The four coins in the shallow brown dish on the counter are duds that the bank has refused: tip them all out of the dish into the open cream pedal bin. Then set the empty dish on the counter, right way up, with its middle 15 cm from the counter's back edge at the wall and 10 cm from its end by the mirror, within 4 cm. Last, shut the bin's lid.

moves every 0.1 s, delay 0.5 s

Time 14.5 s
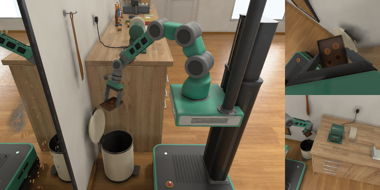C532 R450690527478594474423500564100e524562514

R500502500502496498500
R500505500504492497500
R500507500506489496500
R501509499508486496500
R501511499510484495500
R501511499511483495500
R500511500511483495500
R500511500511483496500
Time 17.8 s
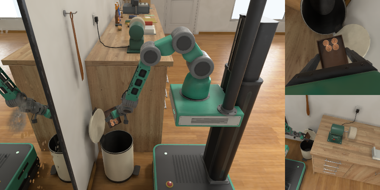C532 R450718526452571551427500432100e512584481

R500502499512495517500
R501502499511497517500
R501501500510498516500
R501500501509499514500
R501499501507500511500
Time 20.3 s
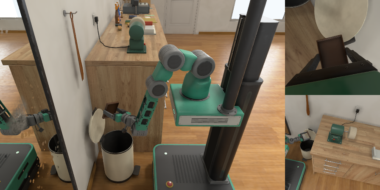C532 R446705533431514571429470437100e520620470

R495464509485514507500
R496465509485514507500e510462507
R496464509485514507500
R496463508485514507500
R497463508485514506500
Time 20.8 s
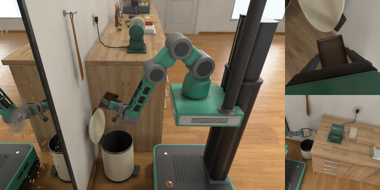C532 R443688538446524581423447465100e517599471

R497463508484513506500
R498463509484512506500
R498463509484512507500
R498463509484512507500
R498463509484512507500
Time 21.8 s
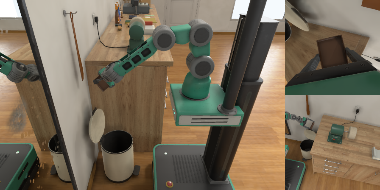C532 R440652546474558577438429533100e527562479

R498470518484510508500e507491514
R498473520484511508500e504495516
R498475522484511508500e501497517
R498478524484511508500e499498519
R498481527484511508500e499501522
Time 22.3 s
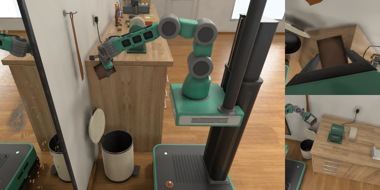C532 R440635552479575562457436563100e533551486

R498485529484511508500e497504525
R499488531484512508500e495507528
R500491533484512507500e494511531
R500495535485513507500
R501499538485513507500
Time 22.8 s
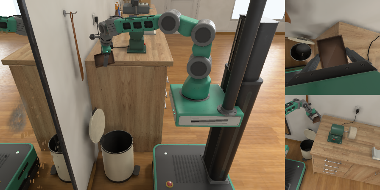C532 R439622562478587543479452585100e535548494

R502503538486513507500
R503509537488513506500
R502515533490512505500
R499520526492509504500
R498522520495506503500
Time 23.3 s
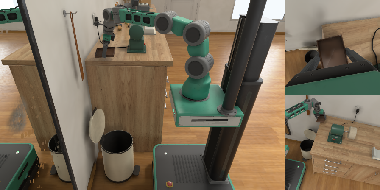C532 R438616578474594523504477597100e532553509

R497520512498503502500
R496516506
R497511502500500501500
R499507500
hold
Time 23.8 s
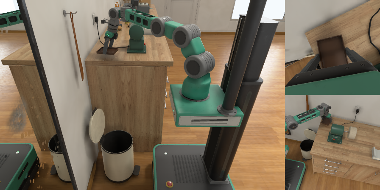C532 R439621595470595511525497597100e529563528

R500501499
hold
hold
R500501500500500500511
hold
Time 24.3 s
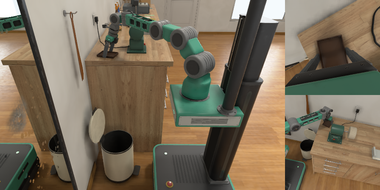C532 R438629599468594509528500596100e528567531

hold
hold
hold
hold
R500497500
R501494499
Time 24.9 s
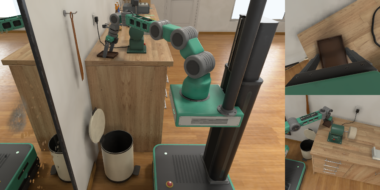C532 R438629598468594510528500596102e528567531

R502489498
R504483496
R503478490500499499500
R502476481499498498500
R497479469499498498495
R494485458499497498500
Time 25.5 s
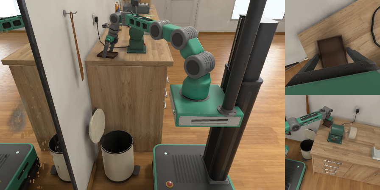C532 R438628598468594510528500596110e528567530

R491492449498496497481
R489497445498496497500
R488503444498496497463
R488508443499496498500
R489514447499496499460
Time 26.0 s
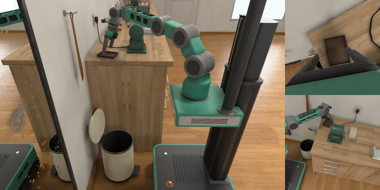C532 R439618591469595508526500597110e529560526

R491521450498496500467
R492529455498497501460
R493538462499497502461
R493545469499497503460
R493549475499497503465
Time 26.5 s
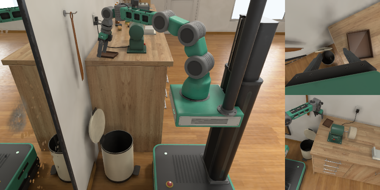C532 R433617564473596505520501598079e530551512

R493552481499498504466
R494554485500498504500
R494554488500498505500
R493555489501498505500
R489555491
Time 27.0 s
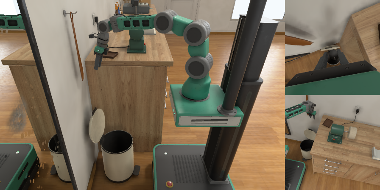C532 R429633543471596501514503599034e531551503

R485554492502500503500
R482549494503501502500
R480542495503502501500
R479531496
R482521497502502501500
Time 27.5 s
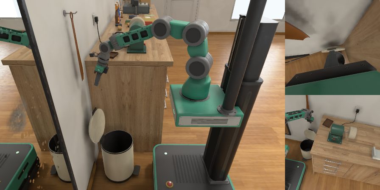C532 R426660535465594500510504599000e528558502

R488511499
Re502518498
hold
R500500500500500500500
R500500500
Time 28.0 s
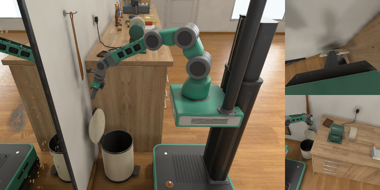C532 R417683531463593503511501599000e518573502

hold
hold
hold
R498505500500501500500
R496511500500502500500
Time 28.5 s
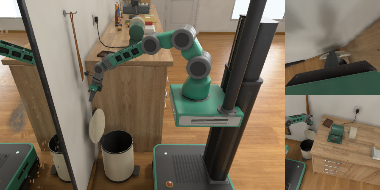C532 R414686531463593505512500599000e516577502

R493521501500503500500
R491527501500504500500
R493533501500504500500
R495534500
R500531500
R505525500
R513516498
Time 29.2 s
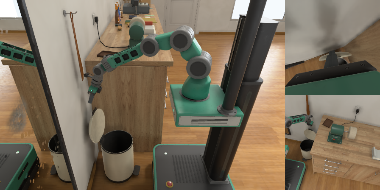C532 R413690531463593505515500599000e514580502

R520509496
R526503495
R532503494
R537503493
R540505492
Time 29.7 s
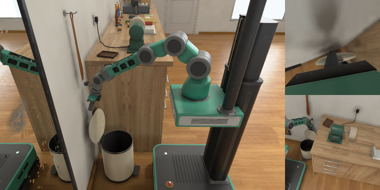C532 R411706531464593507518500598000e510592502

R541507492
R543510492
R543514492
R543517492
R539518492
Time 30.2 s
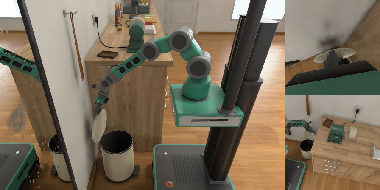C532 R425708529463593507518500598000e516584501

R534518493
R524515495
R516510497500501500500
R507505499
hold
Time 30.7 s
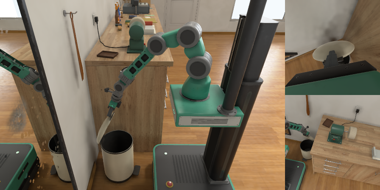C532 R446714525463593507518500598000e524577500

R500500500
hold
hold
hold
hold
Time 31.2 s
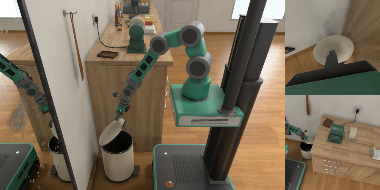C532 R458720523463593507519500598000e526577501

R501496500500500500540
R503492499500500500540
R506486499500500500540
R508480498500500500540e513484495
R510474498500500500540
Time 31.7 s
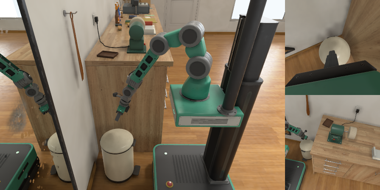C532 R458720523463593507519500598000e526577501

R511470498500500500540
R512469498500500499540
R512468498500500499540
R512468497500500500540
R511469498500500500540
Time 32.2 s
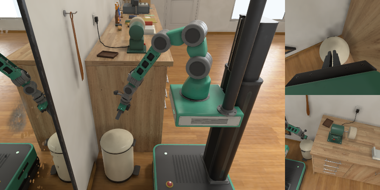C532 R460715522463593507519500598011e530572499

R510472498499499499540
R509476499499499499540
R507482499500500499536
R505489499
R502494500500500500500
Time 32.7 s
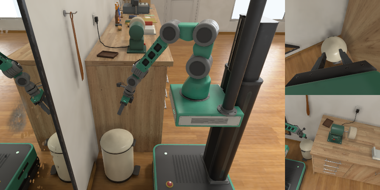C532 R466699521463592508519500598056e539559496

R500498500
R500500500
hold
hold
hold
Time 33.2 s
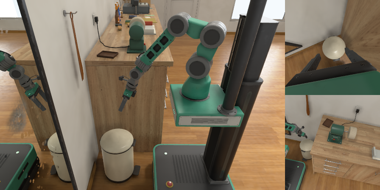C532 R470688520463593507519500598101e546551493

hold
hold
hold
hold
hold
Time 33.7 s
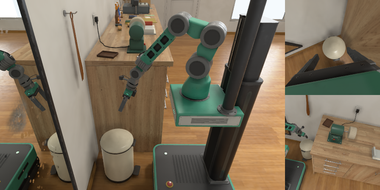C532 R470688520463593507519500598110e547551493

hold
hold
hold
hold
hold
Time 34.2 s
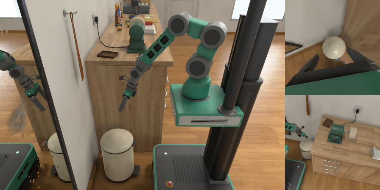C532 R470688520463593507519500598110e547551493

done
